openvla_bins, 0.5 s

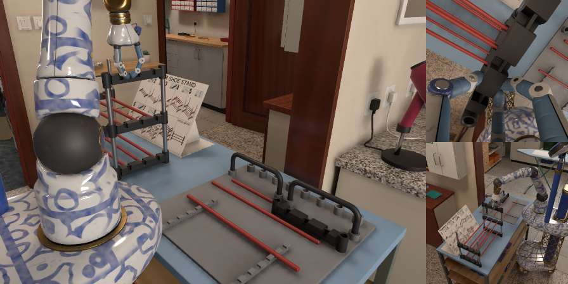R -262 -210 1011, 3 89 45, 68 32 -66, 20, tips 0 -29 147, 9 8 144, -10 8 143. Base. Camera 1366, 2 -92 -40

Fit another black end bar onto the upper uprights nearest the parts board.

128 133 130 128 128 128 9 128 121 132 126 135 129 130 136 129 128 128 128
